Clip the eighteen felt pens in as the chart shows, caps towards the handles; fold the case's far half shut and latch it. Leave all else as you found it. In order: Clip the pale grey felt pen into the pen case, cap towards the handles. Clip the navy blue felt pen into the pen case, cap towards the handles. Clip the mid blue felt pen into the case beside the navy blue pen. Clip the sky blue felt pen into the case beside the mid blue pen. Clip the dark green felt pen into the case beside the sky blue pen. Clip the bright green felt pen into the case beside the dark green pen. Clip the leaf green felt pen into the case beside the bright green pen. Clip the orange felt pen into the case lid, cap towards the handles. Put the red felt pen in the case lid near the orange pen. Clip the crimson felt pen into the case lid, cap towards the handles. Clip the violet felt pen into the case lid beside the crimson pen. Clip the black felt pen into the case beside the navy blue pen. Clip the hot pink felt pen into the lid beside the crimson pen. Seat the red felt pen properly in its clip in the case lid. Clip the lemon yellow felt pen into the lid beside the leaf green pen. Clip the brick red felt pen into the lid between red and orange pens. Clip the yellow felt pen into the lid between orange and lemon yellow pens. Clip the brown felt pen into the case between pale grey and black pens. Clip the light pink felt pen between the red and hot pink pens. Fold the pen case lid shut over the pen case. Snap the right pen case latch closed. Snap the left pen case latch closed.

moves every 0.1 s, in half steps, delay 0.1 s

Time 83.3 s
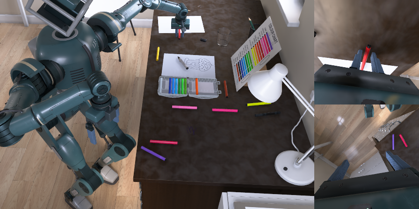C544 R457719446500600500555500584110e391685418 L537793710501597524400499505026e481708657

hold
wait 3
L500500500500500500480
hold
hold
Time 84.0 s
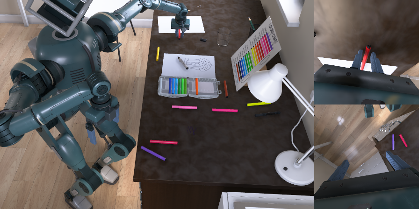C544 R457719446500600500555500584110e391685418 L536793710501597524400499505016e481708657

hold
hold
hold
L502488496500502500500
L502466490500508500500
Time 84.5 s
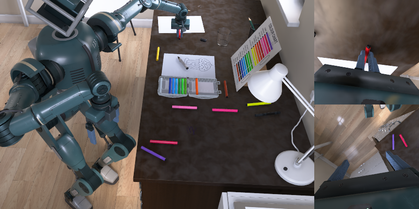C544 R457719446500600500555500584110e391685418 L537793709501597524400500505011e481707657

L504450469500524500500e446482526
L511444442500546500500
L518448423500562500500
L518460419499568502500
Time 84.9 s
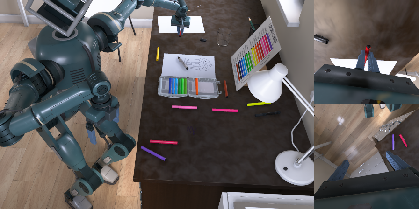C544 R457719446500600500555500584110e391685418 L539781699509597523406500535011e468702662

L519474417499568502500
L518482414497568501500
L518486414497568501500
L516488414497570501500
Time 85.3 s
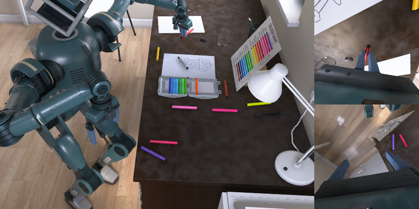C544 R457719446500600500555500584110e391685418 L542776681518597516436500577011e462700663

L517490412500570500500e490504503
L516492414500568500500e495512502
L516492414499568502500
L514494413497570501500
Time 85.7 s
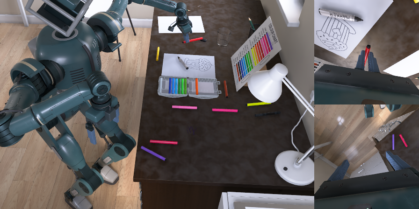C544 R457719446500600500555500584110e391685418 L545774664523597506476499597011e461701664

L514494413498568499500
L514496413500568500500
L514496413500570500500
L511498414499570502500
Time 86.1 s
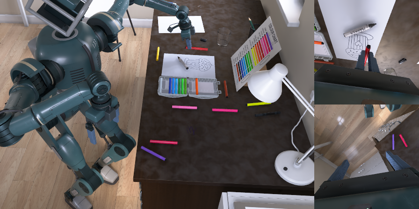C544 R457719446500600500555500584110e391685418 L548773646523597494527500596011e465702663

L511498414499570502500
L511500414500568500500
L511502414498568499500
L511506414498570499500
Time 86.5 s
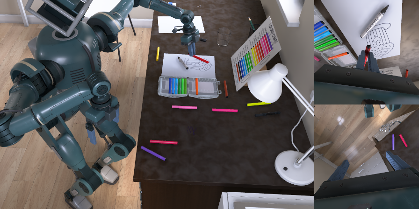C544 R457719446500600500555500584110e391685418 L550773627517597483571500571011e473703660

L511508416500568500500
L509510415500568500500
L509512419500566500500
L506514431500558500500
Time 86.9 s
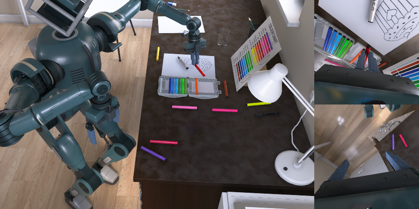C544 R457719446500600500555500584110e391685418 L553775607505597476598500521011e485706654

L505518446500546500500
L505520461500532500500
L503516477500518500500
hold
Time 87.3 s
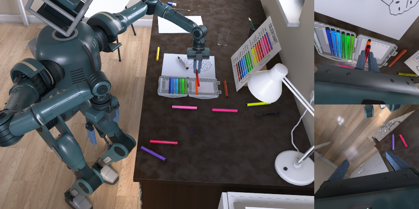C544 R457719446500600500555500584110e391685418 L553778598499597476600500496011e492708650

L500502500
L499500502500500500500
hold
hold
hold
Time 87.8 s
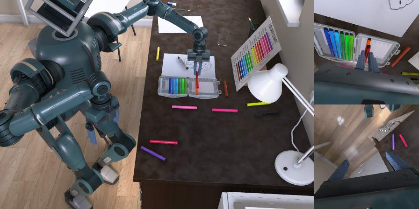C544 R457719446500600500555500584110e391685418 L553778598498597476600500494011e492708650

L502518490
L502534479
L500540478
L500536485
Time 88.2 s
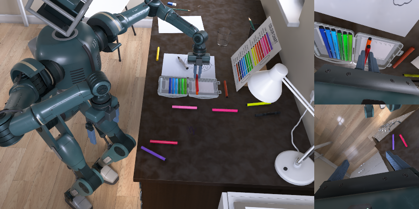C544 R457719446500600500555500584110e391685418 L554784594498597476600500494011e495709648

L500530494
L501522498
L500518500
L499516502
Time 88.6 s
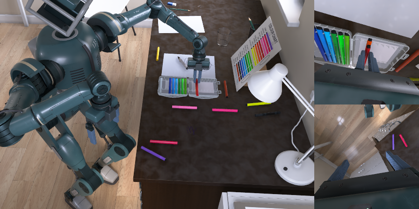C544 R457719446500600500555500584110e391685418 L554788594499597475600500494011e496710646

L497516501
hold
L497516501
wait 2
L497508501
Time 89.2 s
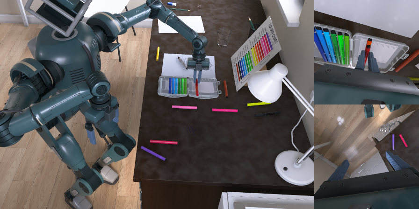C544 R457719446500600500555500584110e391685418 L554788594499597475600499494011e496710646

L499500502
L504494500
L513488499
L531490498
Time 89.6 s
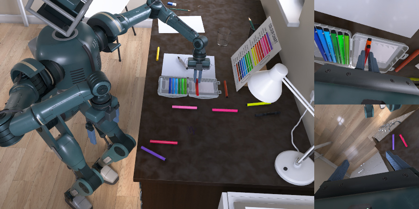C544 R457719446500600500555500584110e391685418 L555787594498597476600500494011e497710646

L542496498
L533506498
L518510499
L506512500
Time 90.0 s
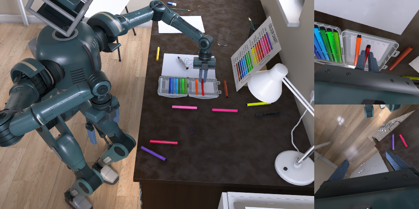C544 R457719446500600500555500584110e391685418 L562788593498597475600500494011e501712642

L502508501
hold
hold
hold
hold
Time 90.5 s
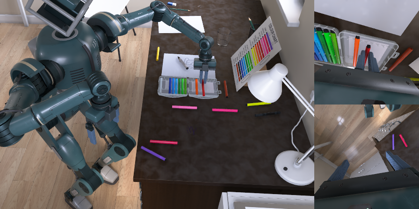C544 R457719446500600500555500584110e391685418 L562789593498597475600500494011e501712642

L500500500500500500516
hold
hold
hold
L499496497
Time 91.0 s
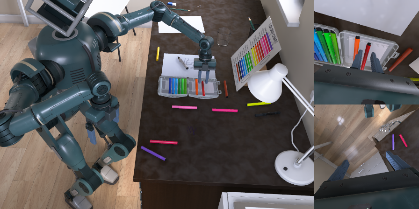C544 R457719446500600500555500584110e391685418 L562789593498597475600500494027e501712642

L496478494500502500500
L492456484500508500500
L477446456503520499500e504486500
L461446426504534500500e513486488
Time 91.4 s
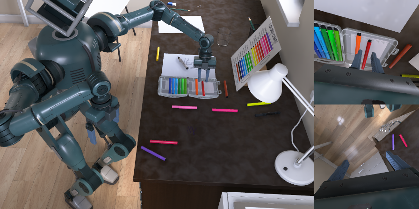C544 R457719446500600500555500584110e391685418 L560783591498597476600500490027e500710642

L451458409506542500500
L447474403507546499500
L446484400507548499500
L446488400507548499500
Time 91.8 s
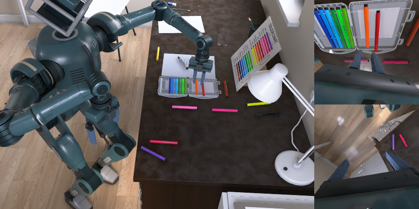C544 R457719446500600500555500584110e391685418 L550775571492598482591500459027e506710636

L445492397506548496500e541500443
L445496397504548495500e542496433
L446500398504548495500
L446500398504548495500
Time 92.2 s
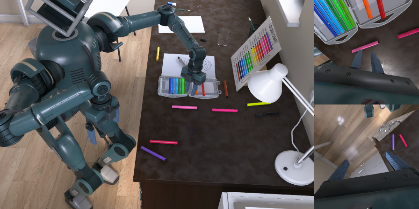C544 R457719446500600500555500584110e391686418 L537773547491599491568500427027e515710622

L445502397504548495500
L446506400504546495500
L446510398502548494500
L448512399501548492500e517500395
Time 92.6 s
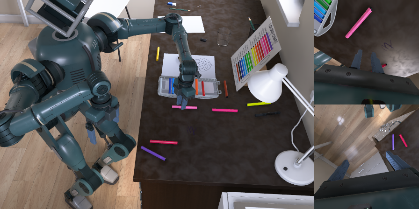C544 R457719446500600500555500584110e391686418 L525774526493600498538501408027e522712601

L448514399501548492500
L450516400500546494500
L453524409500542496500
L462524424498534495500
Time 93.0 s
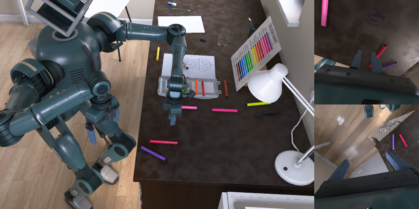C544 R457719446500600500555500584110e391685418 L515777507497600500508501400027e522713579

L474526448498524495500
L483524467499516497500
L493514484
L498506495
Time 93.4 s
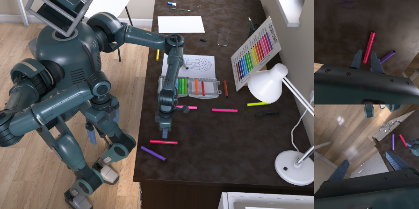C544 R457719446500600500555500584110e391685418 L510783497499600500492500400027e520716570

hold
hold
L507516499501500498500
L514532497
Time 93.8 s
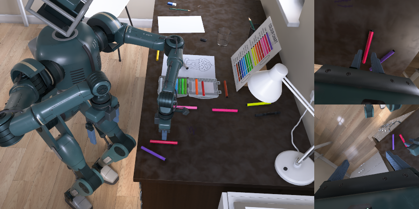C544 R457719446500600500554500584110e391685418 L510783497499600500492500400027e520716570

L514544497
L512542498
L506532500e497510497
L503518499
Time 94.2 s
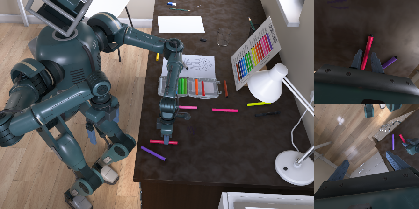C544 R457719446500600500555500584110e391685418 L513792496500600501492501400027e519720568

hold
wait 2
L500500500
hold
L500500500500500500480
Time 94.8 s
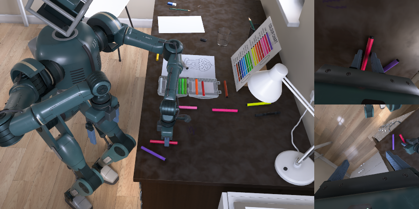C544 R457719446500600500555500584110e391685418 L513793496500600500492500400027e519721568

hold
hold
hold
hold
